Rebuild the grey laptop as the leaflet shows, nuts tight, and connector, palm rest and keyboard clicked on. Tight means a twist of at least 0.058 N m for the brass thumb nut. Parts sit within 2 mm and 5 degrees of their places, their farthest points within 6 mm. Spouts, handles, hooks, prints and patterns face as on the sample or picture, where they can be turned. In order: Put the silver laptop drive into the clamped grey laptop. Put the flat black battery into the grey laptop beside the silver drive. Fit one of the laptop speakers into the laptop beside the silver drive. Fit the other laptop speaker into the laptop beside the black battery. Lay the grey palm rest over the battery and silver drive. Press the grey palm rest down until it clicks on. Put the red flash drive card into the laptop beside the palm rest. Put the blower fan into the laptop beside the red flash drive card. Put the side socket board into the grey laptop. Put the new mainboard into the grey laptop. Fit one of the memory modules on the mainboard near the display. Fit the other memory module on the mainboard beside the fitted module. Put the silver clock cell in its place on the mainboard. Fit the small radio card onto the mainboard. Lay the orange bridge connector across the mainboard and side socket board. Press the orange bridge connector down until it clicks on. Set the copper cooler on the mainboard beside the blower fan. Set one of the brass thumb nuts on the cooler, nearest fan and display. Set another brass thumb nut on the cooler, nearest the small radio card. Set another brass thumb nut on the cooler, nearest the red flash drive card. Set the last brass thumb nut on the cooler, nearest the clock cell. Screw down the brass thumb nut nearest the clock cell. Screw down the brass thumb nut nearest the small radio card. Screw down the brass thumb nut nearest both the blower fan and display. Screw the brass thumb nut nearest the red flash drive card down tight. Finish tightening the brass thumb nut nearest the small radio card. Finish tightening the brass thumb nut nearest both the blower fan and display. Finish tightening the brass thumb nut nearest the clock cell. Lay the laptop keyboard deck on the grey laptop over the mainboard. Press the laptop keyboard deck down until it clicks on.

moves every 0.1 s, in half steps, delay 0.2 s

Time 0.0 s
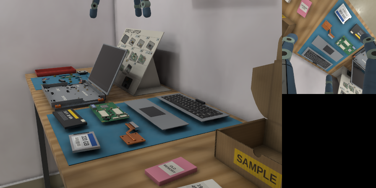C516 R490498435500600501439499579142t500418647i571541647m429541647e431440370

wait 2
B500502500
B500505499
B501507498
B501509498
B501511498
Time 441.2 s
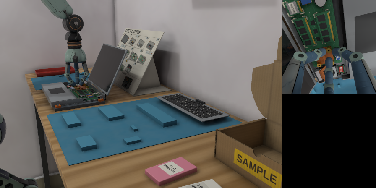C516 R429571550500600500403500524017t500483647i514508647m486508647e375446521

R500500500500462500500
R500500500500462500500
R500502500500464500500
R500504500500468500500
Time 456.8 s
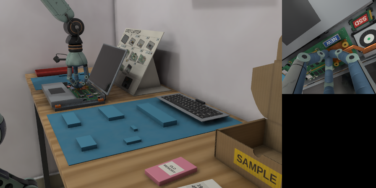C516 R430575550500600500577500564000t500491645i507504645m493504645e378447522

R500506500500618500500i488493491m512493492
R499506501500618500500t500509495i487492491m513493492
R499506501499616499500t500510494i486491490m514492490
R499506501499618499500t500511494i485491489m515491490
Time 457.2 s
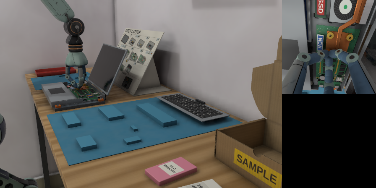C516 R430575549500600500598500479000t500492645i507504645m493504645e378447522

R499506501500620500500i484490488m516491489
R499506501500620500500
R500506503500620500500
R498506504500616500500t500512493i483490488
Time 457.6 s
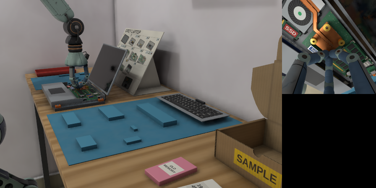C516 R429575549500600500545500411000t500492645i507504645m493504645e378447522

R498506504499618499500
R500506503499618499500
R500504503500610500500
R500498503500570500500t500507496i488493492m511493493
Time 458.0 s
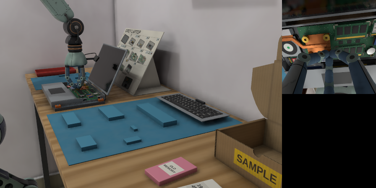C516 R429575549500600500460500408000t500492645i507505645m493504645e378447522

R500492503500518500500t500498500i499499498m500499499
R501486501501456499500t500492502i506503501m493503502
R503484500501406499500t500492502i507504501m492504502
R507492502500384500500
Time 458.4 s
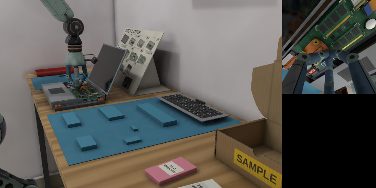C516 R429574549500600500430500428001t500491645i508504645m493504644e377446521

R510498505500382500500
R510500505501382501500
R510500505501384501500
R511500503500384500500
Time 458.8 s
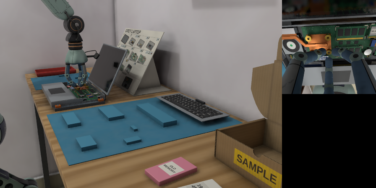C516 R430572550500600500509500400016t500484647i514508646m486508647e377446522

R511500506500380500500
R511500506500384500500
R510500505501382501500
R510500505501380501500
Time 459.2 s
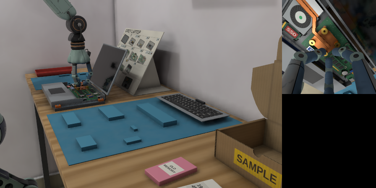C516 R433572551500600500582500443017t500484647i514508646m486508647e378447522

R510500505500382500500
R508500506500384500500
R508502506501384501500
R508502506501384501500
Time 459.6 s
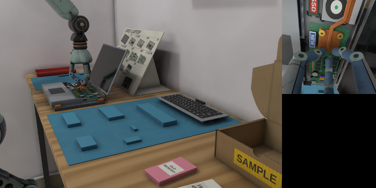C516 R435572552500600500596500529017t500484647i514508646m486508647e380448523

R508500506500380500500
R507498505500382500500
R507500505500384500500
R508500503501382501500
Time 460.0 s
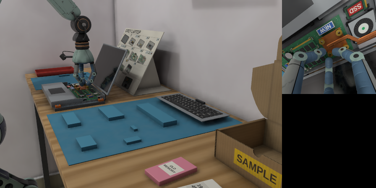C516 R437572553500600500537500593017t500484647i514508646m486508647e381449524

R508500503501382501500
R504500502500382500500
R500502500500382500500
R499504499500382500500
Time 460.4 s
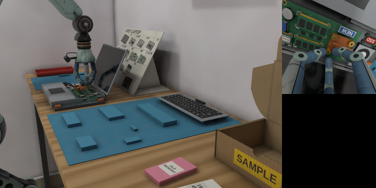C516 R438572554500600500452500588017t500484647i514508646m486508647e382449524

R499508499501382501500
R499510499501382501500
R501508499501390499500
R500504500501430499500
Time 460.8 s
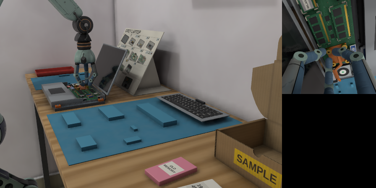C516 R438573554499600500402499518017t500484647i514508646m486508647e383450525

R500502500500474500500
R500500500
hold
Rt500505500i496498500m505497500
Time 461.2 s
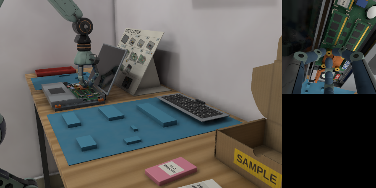C516 R438574554500600500403500476017t500484647i514508646m486508647e383450525

R500502500
Rt500505500i496498500m505497500
R500502500t500501500i496498500m505497500
R499502499500508500500t500503498i497498498m504498497
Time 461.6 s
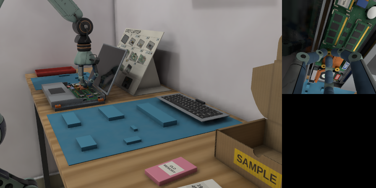C516 R438575554500600500403500476009t500488647i511507647m489506647e383450525

R500504500500546500500t500506497i493496496m508496495
R500504500500588500500i494496496m507496495
R500502500500608500500i495497497
R499504501500612500500
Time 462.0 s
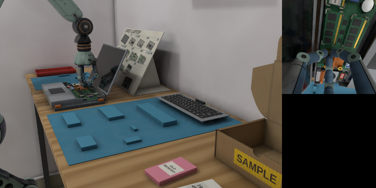C516 R438574554500600500400500509004t500490646i509505645m493505645e383450525

R500506503499614501500t500503498i495497497m505496497
R501506501499612501500t500504498i494497497m506496497
R500504500500610500500t500505498i493497496m507495496
R500504500500610500500t500505498i491497496m508495496
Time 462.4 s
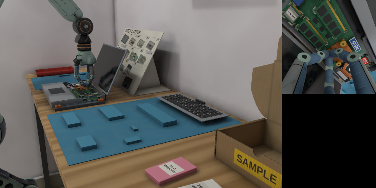C516 R438574554500600500441500581001t500492644i509503645m494504645e383450525

R500504500500612500500t500506497i490496495m509494495
R500506500500614500500t500507496i489496494m510494493
R500506500499612501500t500508496i488495493m511493493
R500506500499610501500t500509495i487495492m512493492
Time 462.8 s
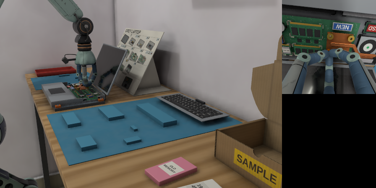C516 R439574554501600501521499598000t500492645i509503645m494504645e383450525

R500506500500612500500t500510495i486494492m513492491
R499506501500610500500t500510494i485494491m514492490
R499506501500610500500t500511494i484493490m515491490
R499506501500612500500t500512493i484492489m516490488
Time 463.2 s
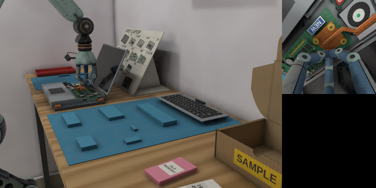C516 R439574554500600500586500550000t500492645i508503645m494504645e384450525

R499506501500614500500
R500506503500612500500
R500506503500610500500
R500506503499612499500
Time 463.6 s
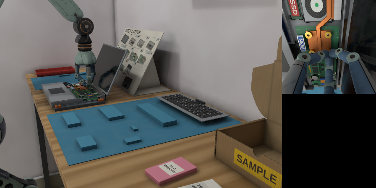C516 R439574553500600500595500470000t500492645i508503645m494504645e383450525

R500506503499614499500
R500504503501604499500
R500498503501566499500t500507496i488495493m510493493
R503492503500518500500t500498499i498501498m500499498
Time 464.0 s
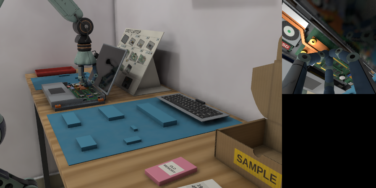C516 R438574553500600500544500410000t500492645i509503645m494504645e383450525

R503494503500458500500t500492502i505505502m492504502
R503498503500412500500i507505502m492504501
R501502501500394500500t500494502m493504502
R501500501501390501500i503502501
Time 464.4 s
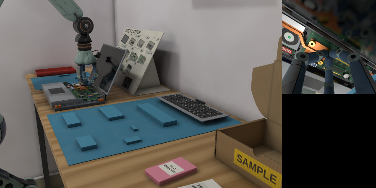C516 R439574553500600500563500423011t500486646i511507646m489506646e383450525

R500500500501390501500
R500500500500390500500
R500500503500388500500
R500500503501388501500
